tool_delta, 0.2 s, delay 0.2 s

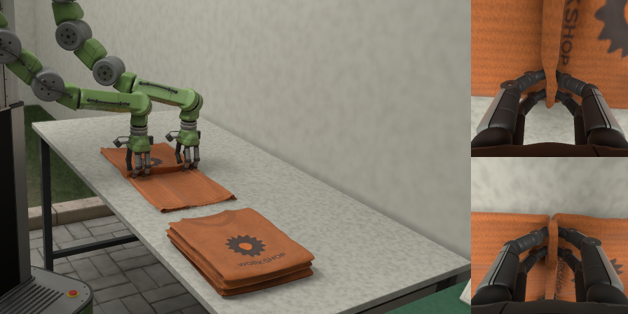R -284 756 1853, 0 100 0, -56 0 83, 4, tips 18 -6 146, 18 14 146, -18 11 146, -18 -8 146. L -122 756 1957, 0 100 -1, -55 1 83, 4, tips 18 9 146, 18 -11 146, -18 -9 146, -18 12 146. Base. Camera 775, 3 34 94, 100 -8 0

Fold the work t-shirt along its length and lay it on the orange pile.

R501500498500500501504t500489500i500502500m500505500r500492500 L501500498499500501505t500509501i500494500m500493500r500505500 B500500500
